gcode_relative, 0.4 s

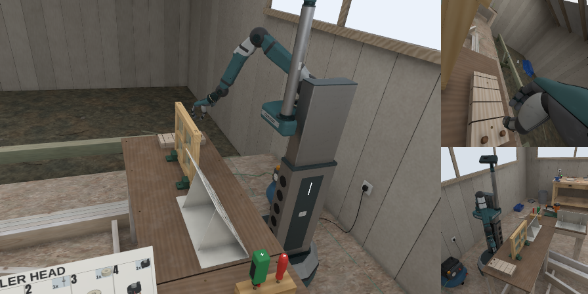R 446 440 177, 7 7 -100, 68 73 10, 24, tips 16 28 124, 21 66 125, 4 69 125. Base. Camera -1162 945 929, 81 -34 -49, -34 -94 9

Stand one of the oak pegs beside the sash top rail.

G91 G1 X0.1 Y-19.0 Z-66.5 A-3.2 B2.6 C-1.5 S30.0
M100 (thumb) -1.0 -11.3 2.1
M100 (index) 0.0 7.7 1.1
M100 (middle) 0.0 2.0 1.0
